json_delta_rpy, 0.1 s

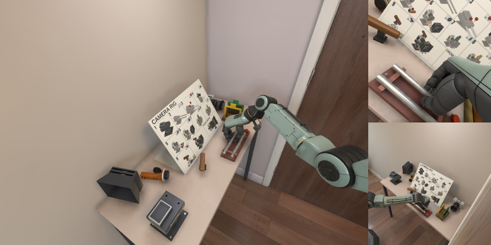R 805 -62 33, 0 0 -100, 82 58 0, 10, tips 20 38 148, 27 69 151, 5 65 148, -16 63 146. Base. Camera 310 420 704, 71 -31 -63, -47 -88 -10

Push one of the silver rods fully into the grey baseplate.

{"arm": {"position": {"x": -0.2, "y": 0.1, "z": 2.0}, "grip": 0.00}}
